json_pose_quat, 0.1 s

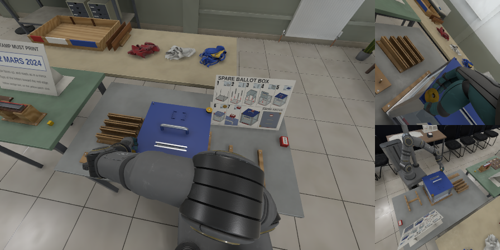R 256 371 265, 0 -1 -100, 100 -5 0, 31, tips 13 17 104, 18 60 105, 3 61 105. Base. Head 0 56. Camera 10 160 819, 56 0 -83, 0 -100 0
{"arm": {"position": [0.256, 0.371, 0.265], "rotation": [0.003, 0.724, 0.690, -0.001], "gripper": 0.031, "thumb": [0.013, 0.017, 0.104], "index": [0.018, 0.060, 0.105], "middle": [0.003, 0.061, 0.105]}, "base": [0.000, 0.000, 0.000], "head": [-0.001, 0.978]}

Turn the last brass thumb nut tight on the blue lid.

{"arm": {"position": [0.255, 0.371, 0.264], "rotation": [-0.002, 0.510, 0.860, 0.000], "index": [0.018, 0.061, 0.105], "middle": [0.004, 0.061, 0.105]}}
